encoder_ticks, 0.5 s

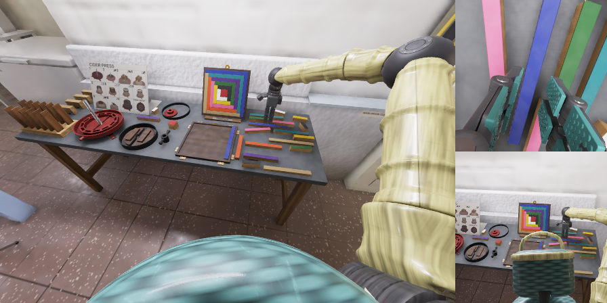R joints 115 36 40 75 -59 -64 -46, 896 -358 787, 0 0 -100, 94 -35 0, 30. Torso joints 499. Base. Camera 130 -11 1347, 68 -9 -73, -13 -99 0
3357,2454,2507,2906,1377,1315,1524,30,499,0,0,2048

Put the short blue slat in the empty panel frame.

3342,2458,2516,2903,1364,1320,1501,30,499,0,0,2048
